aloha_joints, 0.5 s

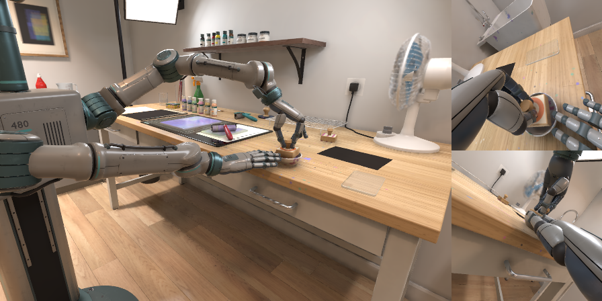R joints 91 -5 75 69 12 28 -98, 594 309 75, 34 48 -81, 60 56 58, 26, tips 56 104 74, 27 140 92, 3 150 96, -18 141 93, -40 120 81. L joints 139 43 29 71 -50 -57 43, 675 387 177, 0 -4 -100, -97 -26 1, 4, tips 17 -36 121, 21 -59 122, 4 -50 121, -12 -53 120, -28 -100 99. Torso joints 579. Camera 828 -315 383, -44 84 -31, 89 46 1
[2.421, 0.753, 0.501, 1.237, -0.876, -0.990, 0.759, 0.04, 0.017, -0.036, 0.121, 0.021, -0.059, 0.122, 0.004, -0.050, 0.121, -0.012, -0.053, 0.120, -0.028, -0.100, 0.099, 1.583, -0.081, 1.317, 1.212, 0.209, 0.491, -1.707, 0.28, 0.056, 0.104, 0.074, 0.027, 0.140, 0.092, 0.003, 0.150, 0.096, -0.018, 0.141, 0.093, -0.040, 0.120, 0.081, 0.579]

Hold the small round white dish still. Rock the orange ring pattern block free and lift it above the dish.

[2.342, 0.671, 0.523, 1.114, -0.785, -1.103, 0.722, 0.00, 0.020, -0.067, 0.105, 0.020, -0.035, 0.111, 0.004, -0.048, 0.121, -0.012, -0.053, 0.120, -0.028, -0.099, 0.099, 1.593, -0.093, 1.298, 1.196, 0.255, 0.476, -1.718, 0.12, 0.057, 0.104, 0.074, 0.027, 0.140, 0.092, 0.006, 0.138, 0.109, -0.018, 0.141, 0.092, -0.040, 0.120, 0.081, 0.578]
